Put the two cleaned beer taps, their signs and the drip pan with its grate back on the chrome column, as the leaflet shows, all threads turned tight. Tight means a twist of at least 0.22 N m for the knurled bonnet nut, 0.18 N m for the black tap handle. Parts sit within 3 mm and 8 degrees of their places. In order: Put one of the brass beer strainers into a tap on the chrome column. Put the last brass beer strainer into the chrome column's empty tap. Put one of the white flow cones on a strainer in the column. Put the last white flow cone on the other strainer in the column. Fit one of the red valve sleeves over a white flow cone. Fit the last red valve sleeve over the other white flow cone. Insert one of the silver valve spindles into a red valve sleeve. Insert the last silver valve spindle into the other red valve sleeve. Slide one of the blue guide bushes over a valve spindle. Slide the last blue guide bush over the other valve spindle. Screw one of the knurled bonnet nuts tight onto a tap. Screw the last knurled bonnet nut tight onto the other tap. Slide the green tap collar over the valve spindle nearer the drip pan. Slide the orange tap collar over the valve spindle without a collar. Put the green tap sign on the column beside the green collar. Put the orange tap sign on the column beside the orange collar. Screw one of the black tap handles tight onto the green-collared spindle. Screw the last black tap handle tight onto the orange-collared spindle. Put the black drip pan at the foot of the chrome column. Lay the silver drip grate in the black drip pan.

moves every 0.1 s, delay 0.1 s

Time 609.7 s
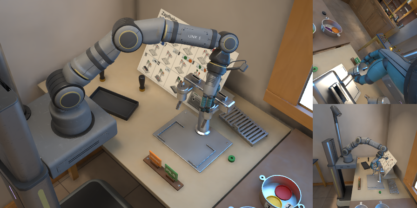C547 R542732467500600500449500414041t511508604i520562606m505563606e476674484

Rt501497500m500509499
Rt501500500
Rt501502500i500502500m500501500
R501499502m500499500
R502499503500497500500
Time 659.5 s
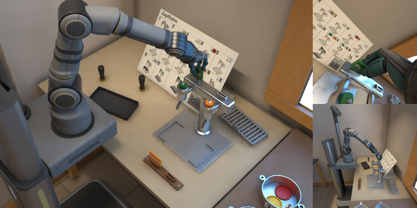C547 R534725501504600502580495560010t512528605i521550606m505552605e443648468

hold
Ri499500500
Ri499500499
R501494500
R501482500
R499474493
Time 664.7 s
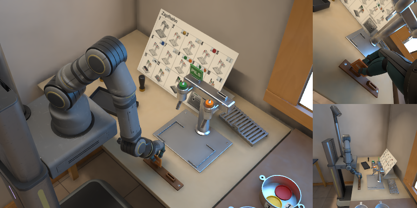C547 R498784449501600500574500568002t512532605i520545606m505547606e465662446

Rt502515495i499498498m500493497
Rt502517494i499496497m499493496
Ri499494497m499492496
Rt501514495i499494498
hold
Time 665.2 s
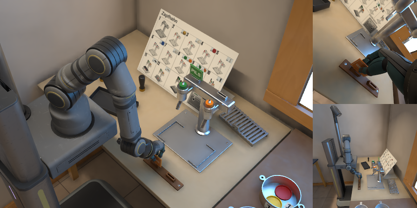C547 R498784449501600500574500568000t513535605i520547605m506546606e465662445

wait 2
R501497501
R500488501
R501477501
R505466501499499500500
R510459501499498500500
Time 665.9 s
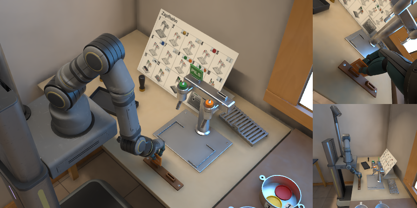C547 R498779449501600500573500568000t513534605i520546605m506546606e460658449

R517454502498497500500
R522451503498496499500
R527449504497495499500
R530448505497495499500
R532446506496495500500
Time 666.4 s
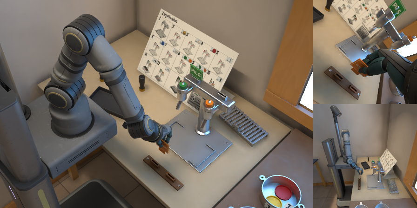C547 R506759450502600497570501572000t513534605i520546605m506546606e447650457

R532445507496495500500
R532444508495495501500
R531443510494496501500
R531443513493497502500
R530444516493499502500
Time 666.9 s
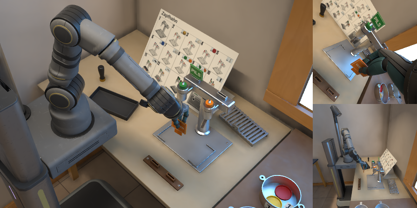C547 R519735453501599489564507576000t513534605i520546605m506546606e441648461

R532446519493500503500
R534449522493502503500
R538456528492503503500
R541464534492504503500
R544478540491504503500
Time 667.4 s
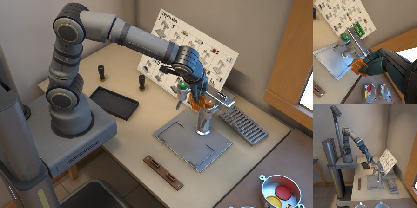C547 R534713461497598478564519574000t513534605i520546605m506546606e446649464

R547491543491505503500
R547505545491505503500
R544514543492505503500
R534522534494504502500
R523524523496502501500
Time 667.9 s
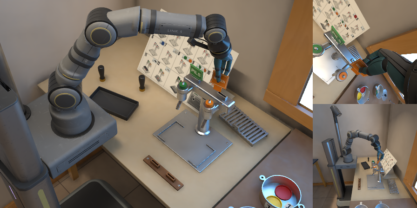C547 R553711479489593466568532566000t513534605i520546605m506546606e466660471

R512518511
hold
hold
hold
hold
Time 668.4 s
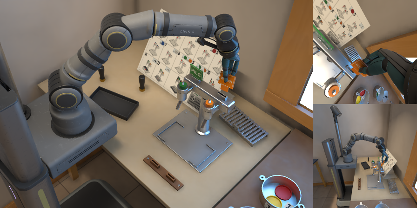C547 R557717483488593464568534565000t513534605i520546605m506546606e469663473

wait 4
R499502499501499500500
R499505498502498499500
R499508498
R499510499
R500510501501500500500
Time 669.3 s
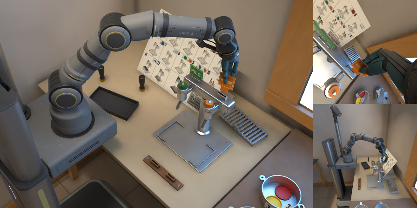C547 R557719482490593465567532566000t513534605i520546605m506546606e469662472

R500509501
R501507502
R501505503501500499500
R498503503505500495500
R493500501510500490500
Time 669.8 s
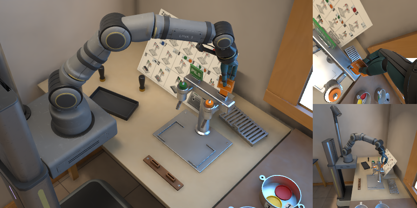C547 R557722483490594467568531567000t513534605i520546605m506546606e468661472

R491499497515500488500
R492499493518501489500
R495501491520501493500
R497502490520501496500
R500503492516501500500
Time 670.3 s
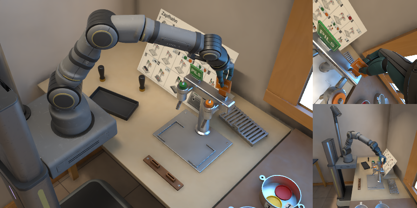C547 R555723482504599489571505570000t512535605i520547605m506546606e460655464

R502503494511501502500
R502506496t503514495i498493497
R501507497502500502500
R500506498
hold
